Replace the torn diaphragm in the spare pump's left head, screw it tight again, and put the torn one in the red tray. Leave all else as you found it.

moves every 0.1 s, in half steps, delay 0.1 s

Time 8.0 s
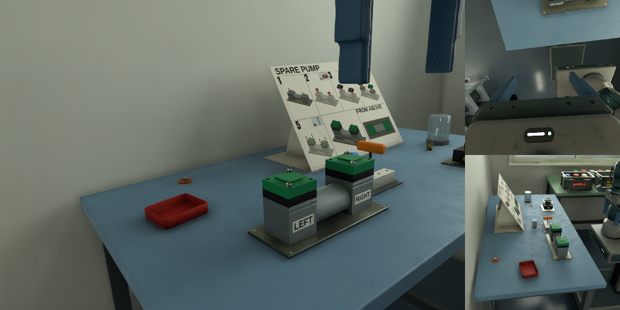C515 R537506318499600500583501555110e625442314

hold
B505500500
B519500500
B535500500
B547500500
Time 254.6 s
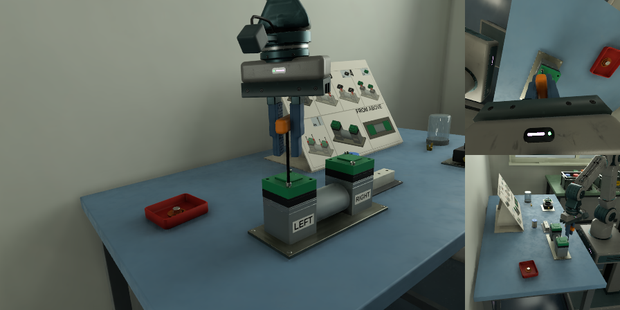C515 R521534362500600500416500554015e600444340

R501502499501622501500
R500502500500620500500
R500502500500622500500
R500502500500622500500
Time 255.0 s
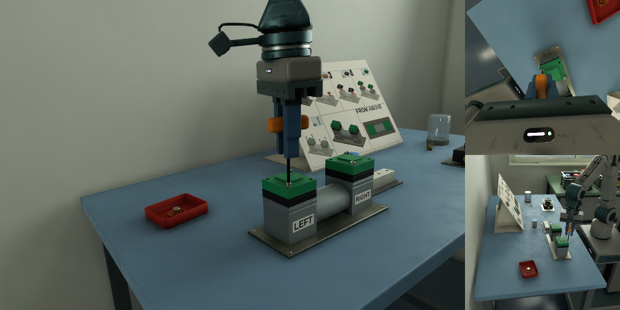C515 R521534362500600500484500599015e600444339

R500502500500622500500
R500502500500620500500
R500502500500620500500
R500502500500622500500
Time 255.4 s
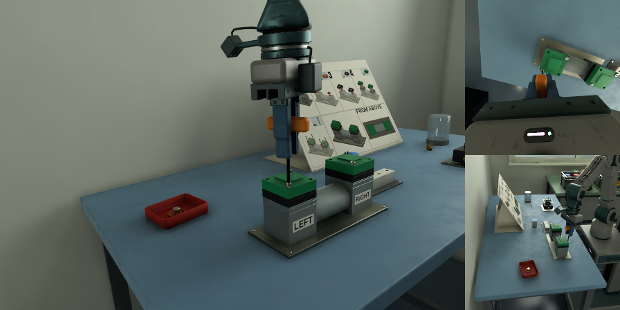C515 R521534362500600500562500578015e600444339

R500502500501622501500
R500502500500622500500
R500502500500622500500
R500502500500622500500
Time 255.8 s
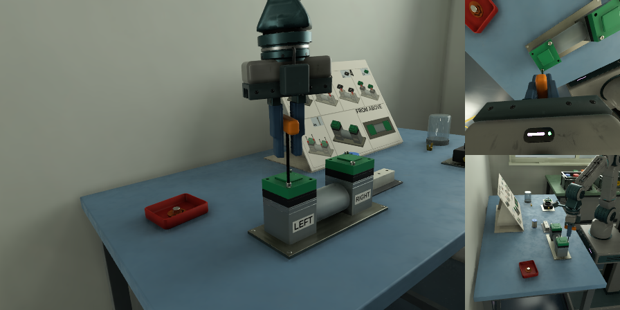C515 R521534362500600500600500506015e600444338

R501502499503620500500
R501502499503620500500
R500502500500620500500
R500502500500608500500
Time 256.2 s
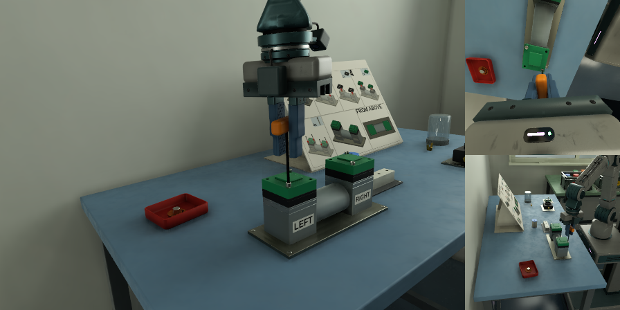C515 R521534362500600501571500430015e600444338

R500502500500588500500
R501502499500554500500
hold
R500502500500504500500
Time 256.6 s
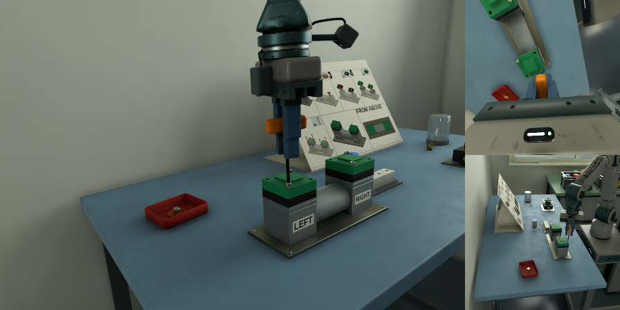C515 R521534362500600500527500404015e599444338

hold
hold
R500494500500488500500
R500488500500470500500
R500486500500434500500
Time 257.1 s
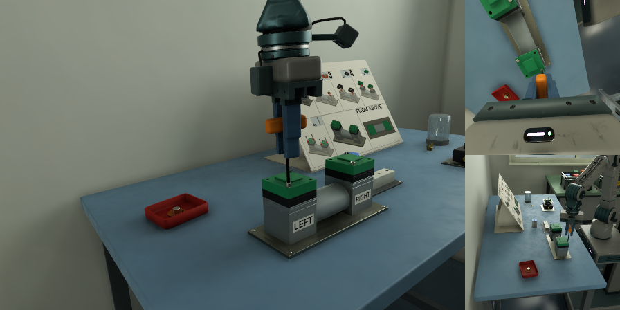C515 R521533362500600500531500405015e600444338

R500494500499402499500
R500498500499384499500
R500500500499380499500
R501500501499380501500
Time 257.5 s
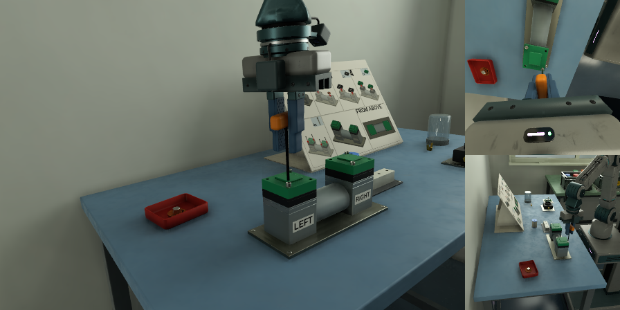C515 R521532362500600500583500444015e600444338

R501500501497380500500
R500500500499378499500
R500500500500378500500
R500500500500378500500
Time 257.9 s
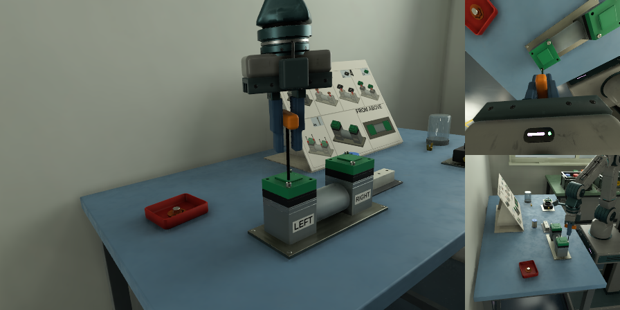C515 R521532362500600500597500524015e600444338

R501500501499380499500
R500500500499378499500
R500500500499378499500
R501498499499378501500
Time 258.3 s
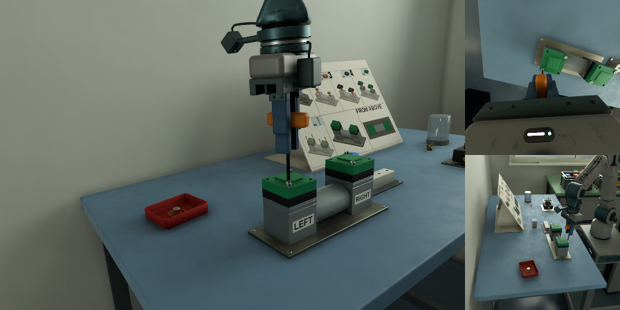C515 R521532362501600500547500588015e600444339

R500500500499380501500
R500500500500380500500
R500500500500378500500
R500500500499378499500
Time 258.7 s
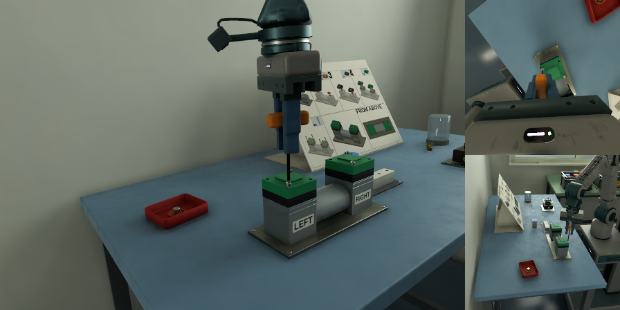C515 R521532362500600500467500594015e601444339

R500500500499378499500
R500500500500380500500
R500500500500378500500
R501498501500378500500e500500494
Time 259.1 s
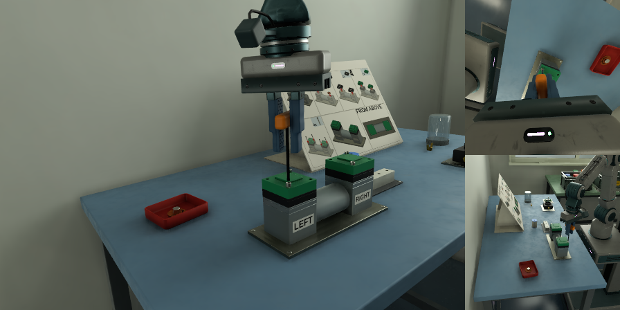C515 R521532362500600500408500538015e601444340

R500500500499378499500
R500500497497380500500
R500500500499386501500
R500500503499410501500
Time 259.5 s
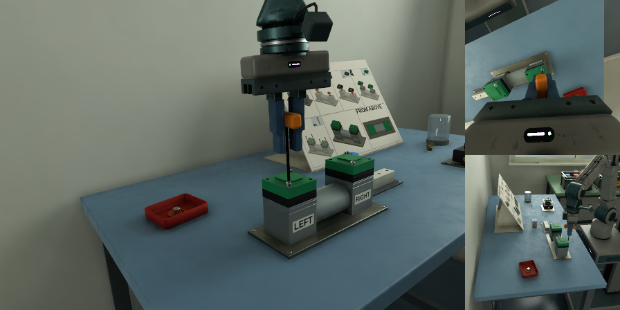C515 R521532362500600500410500457015e601444340

R500502500500438500500
R500510500500464500500
R500514500500478500500
R501510501
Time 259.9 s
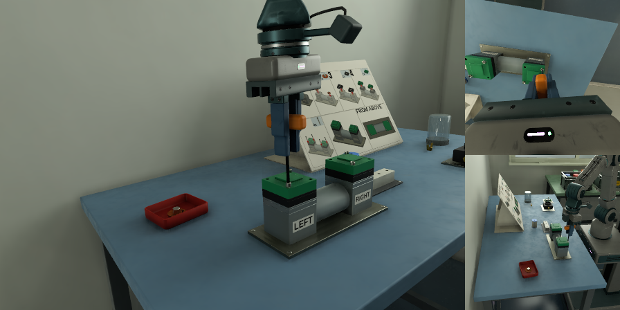C515 R521533362500600500433500425015e601444340

hold
hold
R500504500500546500500
R500504500500594500500
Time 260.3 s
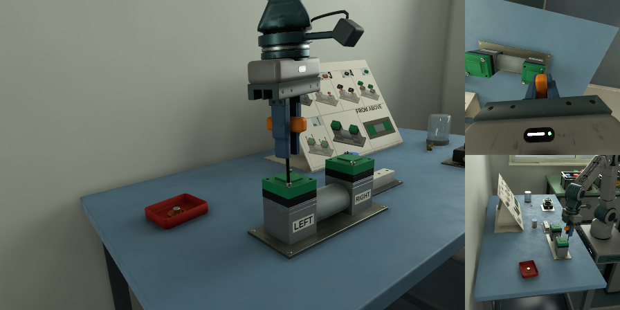C515 R521534362500600500435500424015e601444340

R500502500501620499500
R500502500500622500500
R500502500500624500500
R501502499500624500500
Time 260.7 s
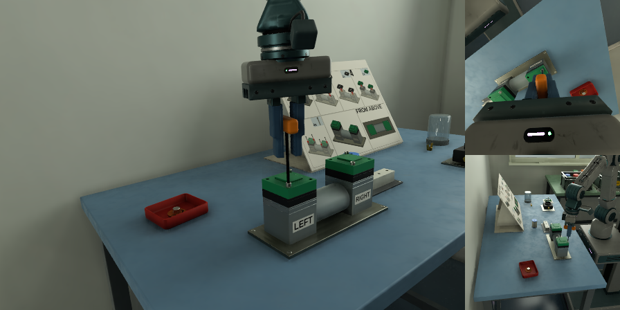C515 R521534362500600500400500494015e600444340

R500502500501622499500
R500502500501622499500
R500502500500622500500
R500502500500622500500
